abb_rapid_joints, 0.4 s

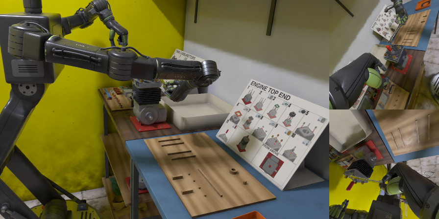R joints 80 21 -79 30 128 -112 72, 523 -130 249, -59 81 3, -8 -1 -100, 0, tips 17 40 124, 17 50 125, 6 45 63, -10 44 55, -22 42 50. L joints 103 71 -74 140 89 -78 46, 345 187 342, 0 0 -100, -89 45 0, 10, tips 15 -29 124, 15 -65 126, 6 -44 74, -10 -40 66, -22 -39 60. Torso joints 468. Base. Camera 311 -1201 559, 18 92 -35, 98 -18 4
T_ROB_R: MoveAbsJ [80.0,21.3,-79.3,29.5,128.5,-112.0,71.7], vmax, fine, tool0;
T_ROB_R: g_MoveTo 0.0;
T_ROB_R: Set_thumb [16.9,40.1,123.8];
T_ROB_R: Set_index [17.2,50.4,124.7];
T_ROB_R: Set_middle [6.2,44.7,63.0];
T_ROB_R: Set_ring [-9.9,43.5,55.4];
T_ROB_R: Set_little [-22.5,41.6,50.4];
T_ROB_L: MoveAbsJ [103.2,70.7,-74.3,140.5,88.6,-78.0,46.0], vmax, fine, tool0;
T_ROB_L: g_MoveTo 9.9;
T_ROB_L: Set_thumb [15.1,-29.3,123.9];
T_ROB_L: Set_index [14.9,-64.8,125.9];
T_ROB_L: Set_middle [6.4,-43.6,74.2];
T_ROB_L: Set_ring [-10.0,-40.4,66.1];
T_ROB_L: Set_little [-21.7,-38.6,59.6];
Set_torso [468.1];
Set_base [0.0,0.0,0.0];

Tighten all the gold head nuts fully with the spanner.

T_ROB_R: MoveAbsJ [79.9,21.7,-79.2,30.3,128.6,-111.8,72.0], vmax, fine, tool0;
T_ROB_R: g_MoveTo 0.2;
T_ROB_R: Set_thumb [19.7,73.6,105.8];
T_ROB_R: Set_index [21.8,23.8,109.9];
T_ROB_R: Set_middle [6.2,44.7,63.1];
T_ROB_R: Set_ring [-10.2,43.5,55.1];
T_ROB_R: Set_little [-21.8,42.1,50.3];
T_ROB_L: g_MoveTo 9.6;
T_ROB_L: Set_thumb [14.9,-29.1,123.9];
T_ROB_L: Set_index [14.6,-64.6,125.8];
T_ROB_L: Set_middle [6.3,-42.9,73.7];
T_ROB_L: Set_ring [-10.4,-39.7,65.5];
T_ROB_L: Set_little [-21.5,-38.6,59.6];
Set_base [-0.1,-0.1,0.0];
